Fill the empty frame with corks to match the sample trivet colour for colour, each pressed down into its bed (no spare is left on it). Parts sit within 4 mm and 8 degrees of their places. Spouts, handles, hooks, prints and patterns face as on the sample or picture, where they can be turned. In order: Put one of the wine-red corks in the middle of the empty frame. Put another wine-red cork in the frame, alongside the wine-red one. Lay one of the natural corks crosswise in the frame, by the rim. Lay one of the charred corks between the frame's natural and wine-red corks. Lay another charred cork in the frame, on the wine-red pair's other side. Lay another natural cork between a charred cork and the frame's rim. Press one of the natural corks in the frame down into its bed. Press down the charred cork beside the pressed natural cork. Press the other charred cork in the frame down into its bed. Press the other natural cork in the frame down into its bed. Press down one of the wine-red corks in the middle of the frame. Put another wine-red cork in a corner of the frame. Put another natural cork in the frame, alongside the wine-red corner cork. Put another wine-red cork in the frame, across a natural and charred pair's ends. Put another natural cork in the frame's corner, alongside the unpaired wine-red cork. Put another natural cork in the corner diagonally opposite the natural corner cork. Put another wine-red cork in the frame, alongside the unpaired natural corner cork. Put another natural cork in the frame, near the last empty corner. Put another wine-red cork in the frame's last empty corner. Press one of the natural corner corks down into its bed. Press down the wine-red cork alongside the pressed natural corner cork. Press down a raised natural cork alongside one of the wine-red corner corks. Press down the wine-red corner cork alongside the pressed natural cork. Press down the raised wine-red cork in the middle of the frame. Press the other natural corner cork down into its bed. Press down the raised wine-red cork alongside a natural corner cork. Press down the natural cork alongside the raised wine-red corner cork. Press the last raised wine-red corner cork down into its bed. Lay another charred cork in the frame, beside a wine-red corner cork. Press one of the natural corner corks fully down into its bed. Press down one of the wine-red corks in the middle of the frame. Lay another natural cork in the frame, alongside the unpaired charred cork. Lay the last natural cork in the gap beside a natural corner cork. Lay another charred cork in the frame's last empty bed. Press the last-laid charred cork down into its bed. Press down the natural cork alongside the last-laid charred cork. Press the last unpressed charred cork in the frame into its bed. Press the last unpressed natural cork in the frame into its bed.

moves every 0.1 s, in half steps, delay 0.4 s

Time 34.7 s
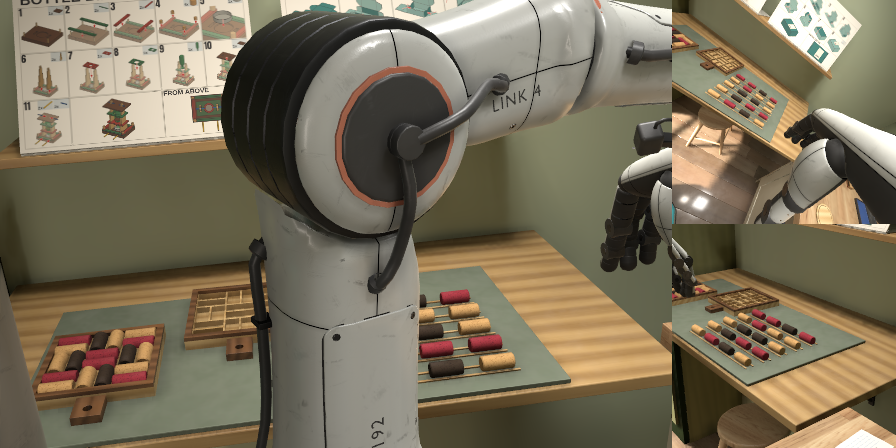C522 R580590420500600500491500600136t521485675i530648677m506649678r482650673l460647646e498520337

hold
B502497501
B506490504
B513479508
R503502503 B519469512
B525461515
B529455518
B532450520
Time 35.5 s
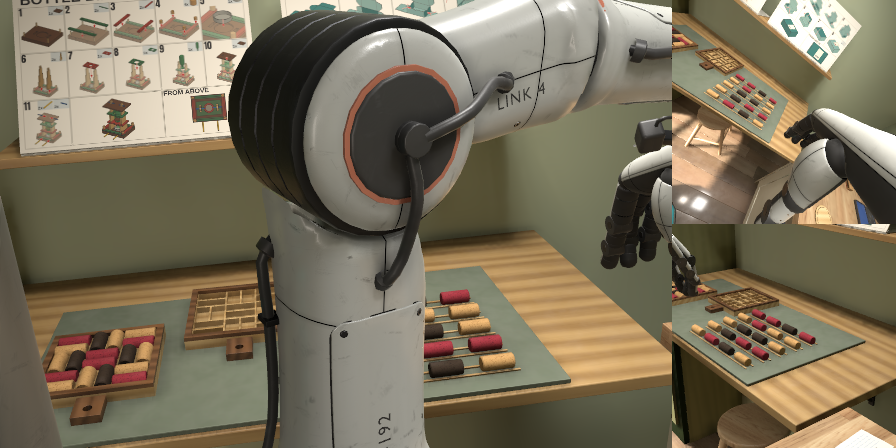C522 R581590422500600500490500599136t521484675i530648677m506649678r482650673l460647646e500520338

B534446522
B535445522
B534447521
B532450520
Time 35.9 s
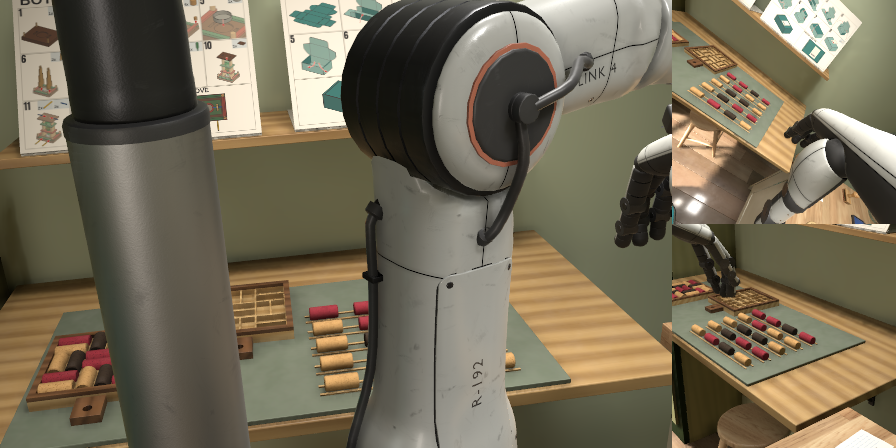C522 R595590442500600500484500599136t521484675i530648677m506649678r482650673l460647646e519520354

B529455519
B524461516
B519469512
B513479508
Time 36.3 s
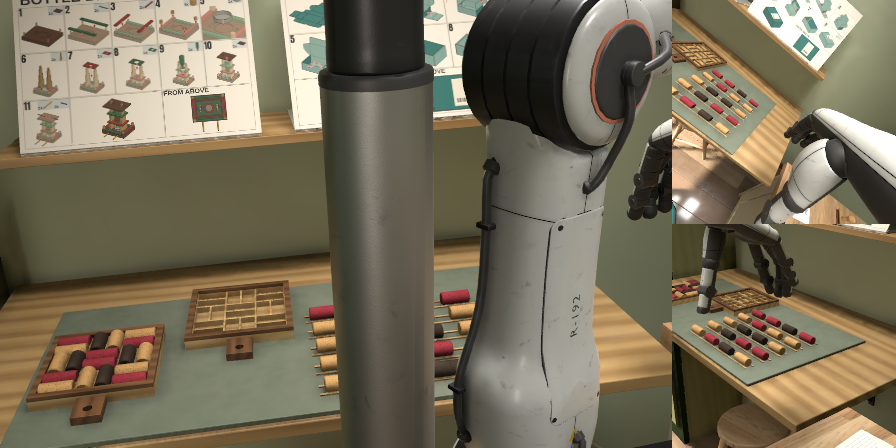C522 R608590463500600500478500598136t521484675i530648677m506649678r482650673l460647646e534520369

B507489505
hold
hold
hold
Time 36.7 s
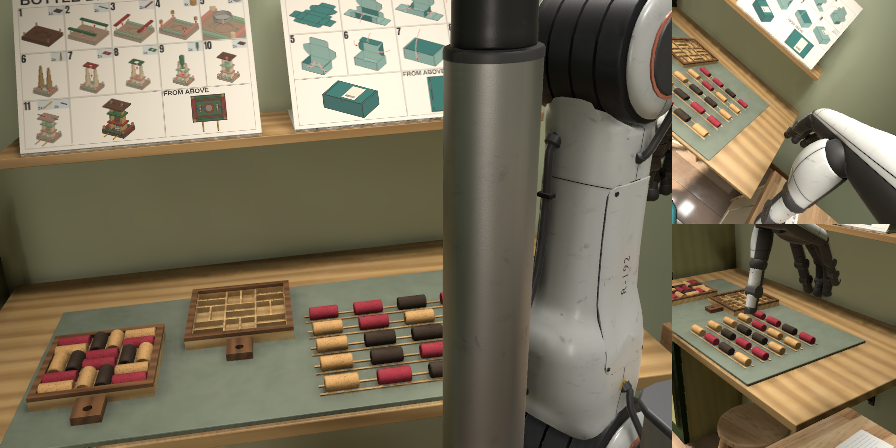C522 R616591480500600499474500597136t521484675i530648677m506649678r482650673l460647646e548520383

hold
hold
hold
hold
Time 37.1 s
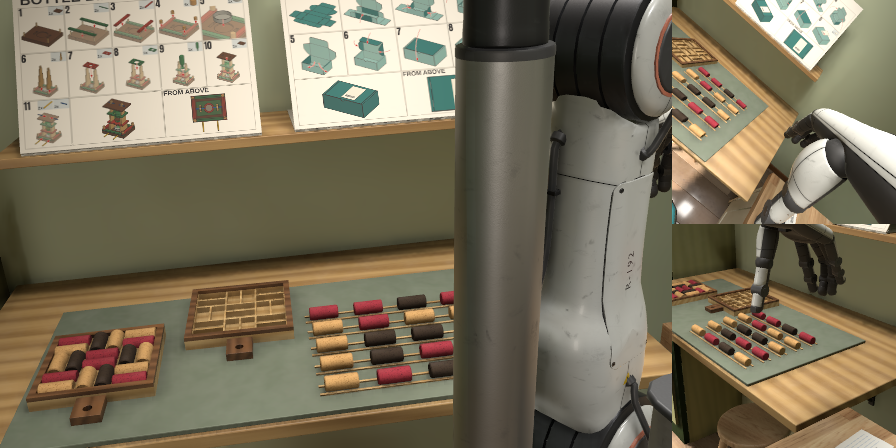C522 R616590481500600500473500596136t521484675i530648677m506649678r482650673l460647646e550520385

Ri499500500m500491500r500498500
Ri496500500m500463493r500472500l501489505
Ri493500499m501428466r501427480l505450508
Ri493500499m503427436r503413438l510415480
Rm503456443r503443427l509424439
Rm502486468r503481450l507463438
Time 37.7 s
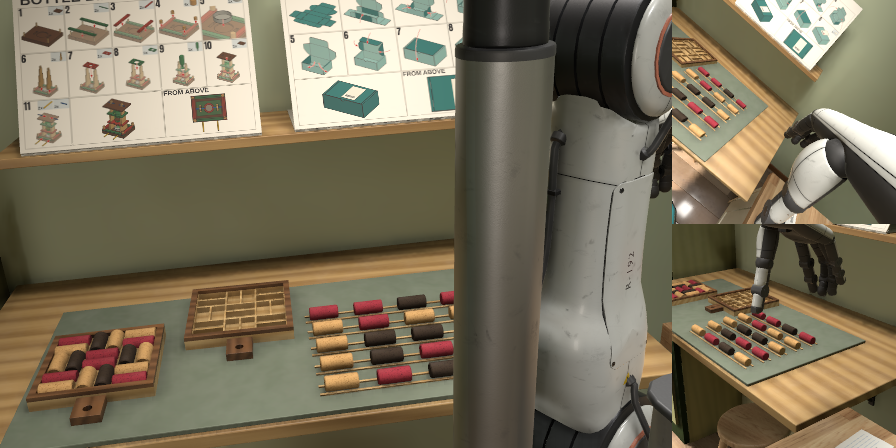C522 R616590481500600500474500596136t521485675i529649677m506643678r482648673l460647646e550520385

Rm500497490l501495463
Rm500499493r500500497l500502487
Rr500501494l501501494
Rr500500497l500500497
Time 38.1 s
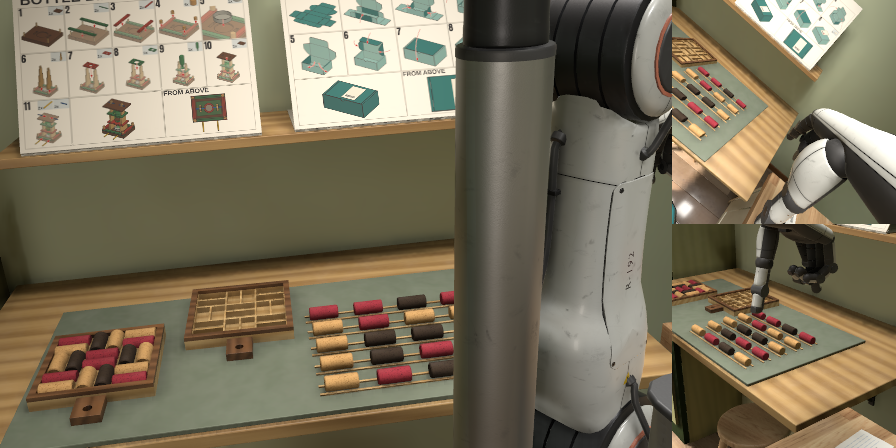C522 R616590481500600500474500596100t521484675i522648676m508563613r485557601l470554599e550520385

Rr500500497l500500498
Rr500500498l500500499
hold
hold
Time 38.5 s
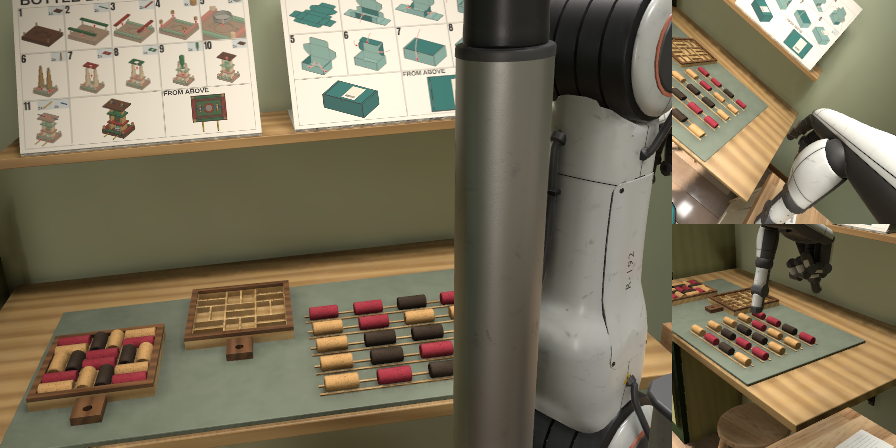C522 R616590481500600500474500596099t521484675i522648676m508562606r486557596l470555586e550520385

hold
R481500506500490500500t500503501i500490502
R459500515500478500500t500508501i500485502
R439502522500474500500t500511501i500483501
R425504526500472500500t500511500i500487500
R411508529500470500500t500512500i500488500
R403510533500470500500t500513500i500486500
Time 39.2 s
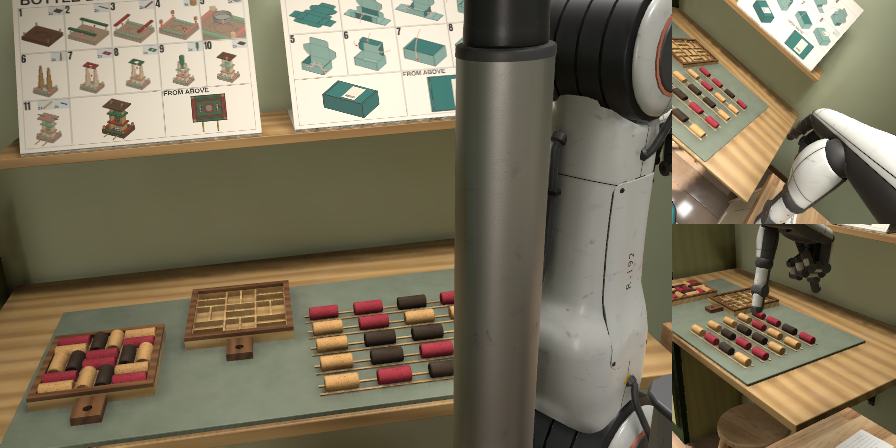C522 R615590481500600500471500596098t521485675i522646677m508562606r486557594l470555585e550520386

R402510535501472503500t500513500i500487500
R400512536501472503500t500512500i500488500
R400516536501472503500t500512500i500495500
R402516535501472503500t500511500i500496500
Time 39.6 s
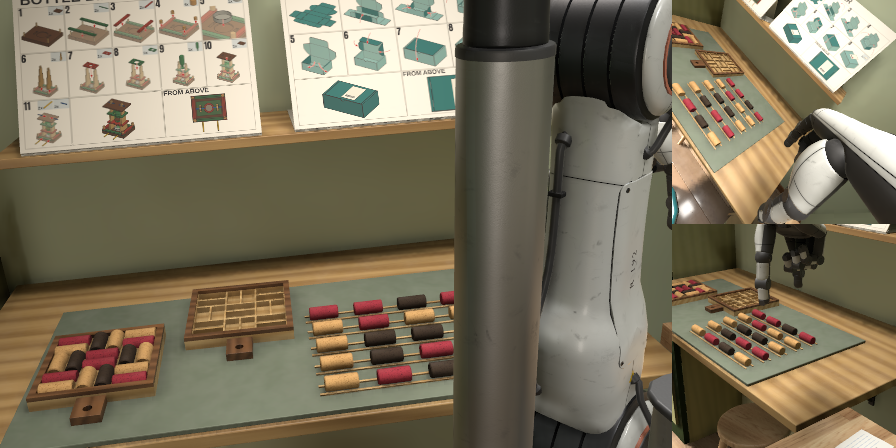C522 R597592488501600499449501586070t522501676i522624678m508562606r486557594l470555585e550520385

R402518535501470503500t500502500i500496500
R402518535501470503500t500512499i501483498m500500497r500501497l500500498
R402520535501472503500t500502500i499500500m501500500r500501500l501500500
R402520535501472503500t500505500i500499500l501500500
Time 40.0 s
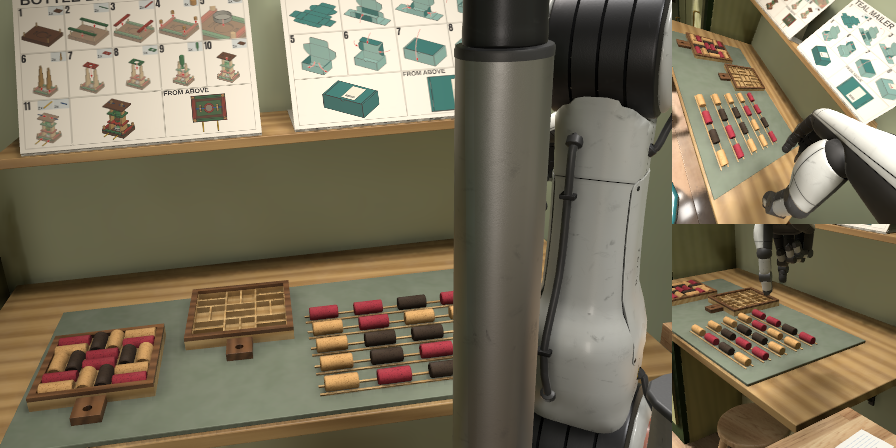C522 R575595496501600499431501573048t522517677i522611678m508562606r486557594l470555585e551521387

R405522534501472503500t500498501i499509501m500500502r500500502l500500501
R404522536503472503500
R402524535502472505500t500499500
R402524535501472503500
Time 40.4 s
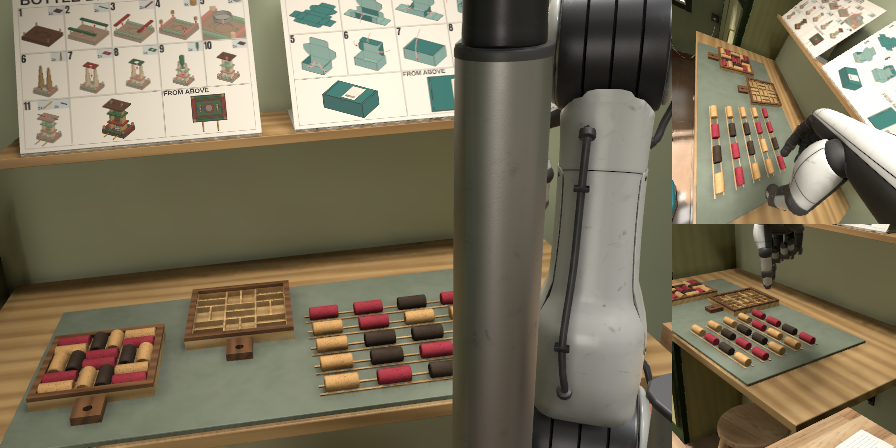C522 R554599504502600499417502556036t522525676i522603677m509562605r486557593l470555584e553521394

R405526534501472503500
R405526534503472503500
R405528534503472503500
R405528534501470503500
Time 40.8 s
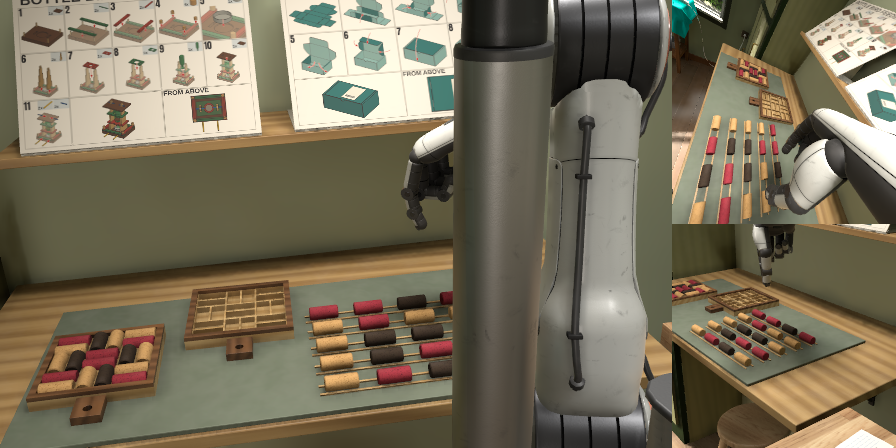C522 R532605512501600499407501536040t522524677i521609678m509562606r486557594l470555585e552523406

R405528534501470503500
R407528534501472503500
R414528531501476503500
R425526526501478503500
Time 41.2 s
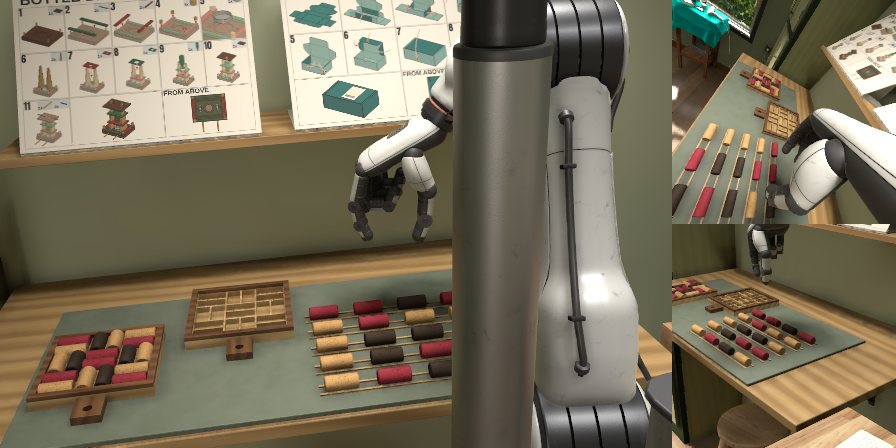C522 R514610519501600500402501518040t522524677i521609678m509562606r486557594l470555585e549526417

R441520521503482503500
R460514515503486503500
R478506507
hold
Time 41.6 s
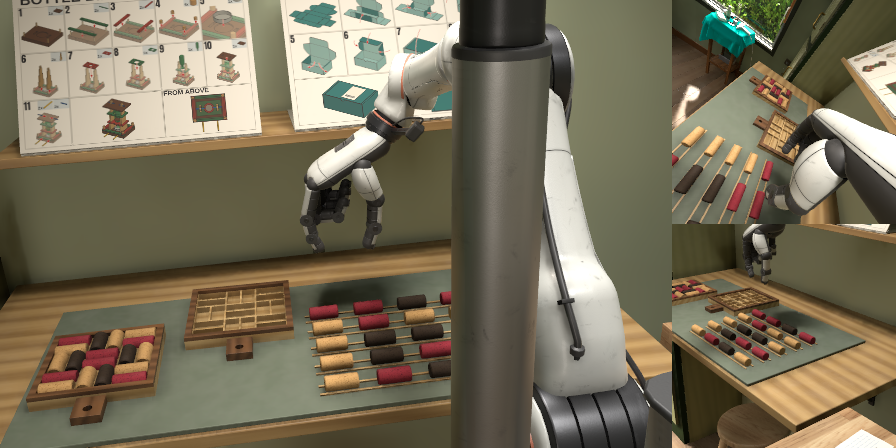C522 R494617526502600499400501496040t522524677i521609678m509562606r486557594l470555585e542534432

hold
hold
hold
hold
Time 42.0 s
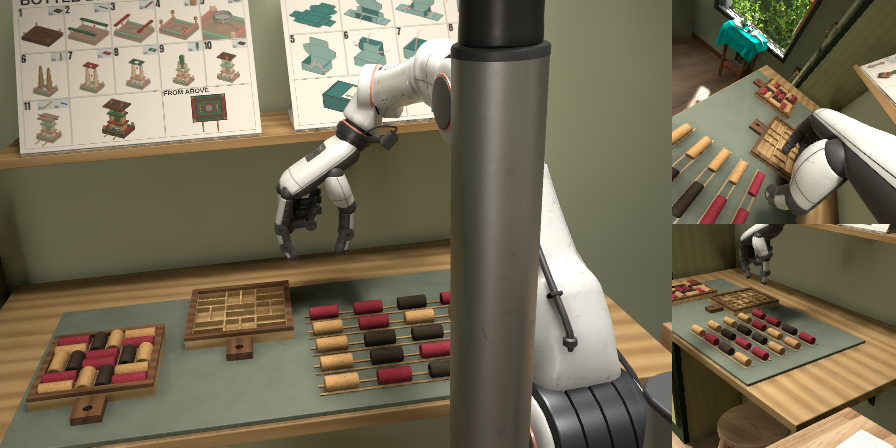C522 R484620530501600500401501485040t522524677i521609678m509562606r486557594l470555585e538540440

hold
R503496499
R503496497
hold
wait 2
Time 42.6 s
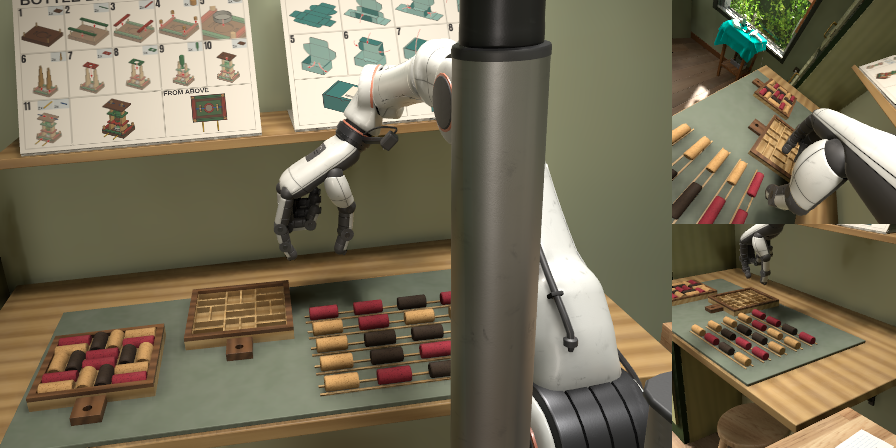C522 R484620530500600500401500486040t522524677i521609678m509562606r486557594l470555585e538540439

R503502499
R503514499e499518504
R501530498e499536502
R501544498e499546502
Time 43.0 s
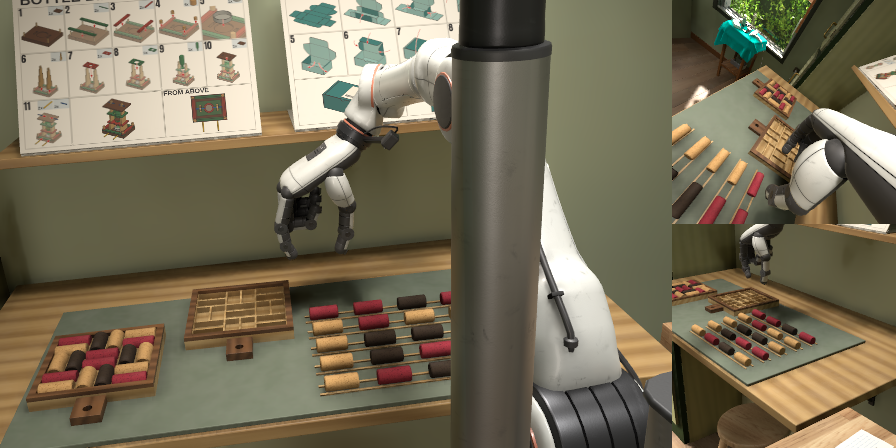C522 R484620530500600500401500486040t522524677i521609678m509562606r486557594l470555585e538540439

R501550498e499546504
R503548499e499544504
R503540499e499542502
R501538496e499542502
